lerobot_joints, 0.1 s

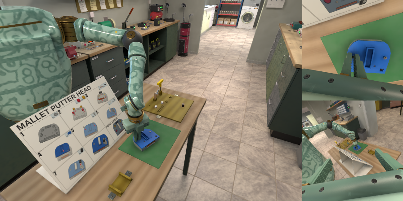R joints 4 59 27 120 -77 92 -64, 347 -283 432, 23 94 -26, 95 -28 -14, 110. L joints 88 40 -127 83 -104 58 -161, 465 292 34, -1 -1 -100, 15 99 -1, 7. Torso joints 447. Base. Camera 939 -11 622, -64 53 -56, 65 76 -1
{"right_j1.pos": 3.5, "right_j2.pos": 58.7, "right_j3.pos": 27.5, "right_j4.pos": 119.8, "right_j5.pos": -76.8, "right_j6.pos": 92.4, "right_j7.pos": -64.1, "right_grip.pos": 100, "left_j1.pos": 87.8, "left_j2.pos": 40.2, "left_j3.pos": -127.2, "left_j4.pos": 83.2, "left_j5.pos": -103.8, "left_j6.pos": 57.6, "left_j7.pos": -160.8, "left_grip.pos": 7, "t1.pos": 447.1, "forward.pos": 0.0, "left.pos": 0.0, "turn_left.pos": 0.0}

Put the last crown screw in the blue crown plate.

{"right_j1.pos": 3.5, "right_j2.pos": 58.6, "right_j3.pos": 27.5, "right_j4.pos": 119.8, "right_j5.pos": -76.8, "right_j6.pos": 92.4, "right_j7.pos": -64.1, "right_grip.pos": 100, "left_j1.pos": 87.8, "left_j2.pos": 40.1, "left_j3.pos": -127.2, "left_j4.pos": 83.1, "left_j5.pos": -103.7, "left_j6.pos": 57.7, "left_j7.pos": -161.2, "left_grip.pos": 6, "t1.pos": 447.2, "forward.pos": 0.0, "left.pos": 0.0, "turn_left.pos": 0.0}
